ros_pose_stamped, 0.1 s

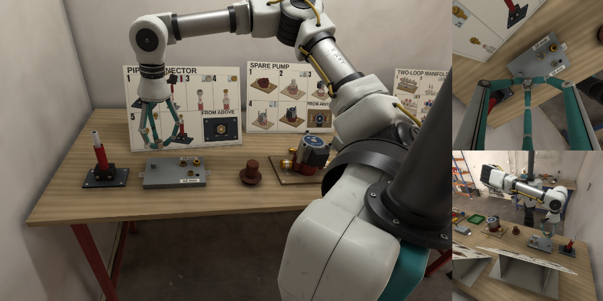R 571 -39 129, 0 1 -100, -98 21 0, 23, tips 0 -18 199, 15 9 199, -15 9 199. Camera 52 263 547, 52 -61 -60, -72 -69 9
pose: {position: {x: 0.5707, y: -0.0389, z: 0.1291}, orientation: {x: -0.629, y: 0.777, z: 0.002, w: 0.002}}
gripper: {position: 0.0228}
thumb: {thumb_x: 0.0000, thumb_y: -0.0176, thumb_z: 0.1990}
index: {index_x: 0.0154, index_y: 0.0091, index_z: 0.1992}
middle: {middle_x: -0.0153, middle_y: 0.0093, middle_z: 0.1992}

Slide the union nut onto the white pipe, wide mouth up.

pose: {position: {x: 0.5937, y: -0.0041, z: 0.1764}, orientation: {x: -0.639, y: 0.770, z: -0.001, w: 0.001}}
gripper: {position: 0.0082}
thumb: {thumb_x: 0.0000, thumb_y: -0.0110, thumb_z: 0.1972}
index: {index_x: 0.0068, index_y: 0.0043, index_z: 0.1964}
middle: {middle_x: -0.0067, middle_y: 0.0035, middle_z: 0.1964}
